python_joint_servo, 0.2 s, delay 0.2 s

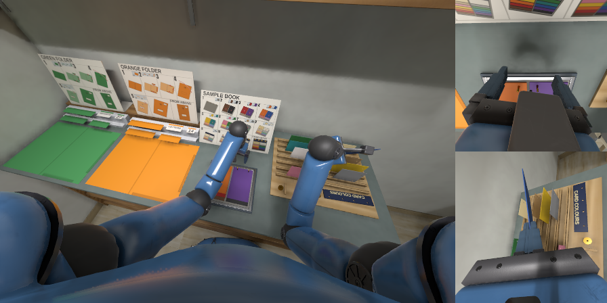R joints 8 11 137 -42 -104 -121, 470 -418 248, 39 -71 -59, -89 -12 -44, 1. L joints -27 29 87 -2 -112 6, 551 -18 63, 8 -1 -100, -36 -93 -2, 94. Torso joints 655. Base. Camera 103 4 731, 58 3 -81, 6 -100 0
right.servo_j([0.140, 0.193, 2.386, -0.737, -1.811, -2.114])
right.gripper.move(0.001)
left.servo_j([-0.473, 0.502, 1.525, -0.029, -1.951, 0.097])
left.gripper.move(0.094)
torso.move(0.655)
base.move(0.000, 0.000, 0.000)

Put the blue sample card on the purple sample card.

right.servo_j([0.093, 0.074, 2.458, -0.461, -1.570, -2.091])
right.gripper.move(0.000)
base.move(0.000, 0.000, 0.001)
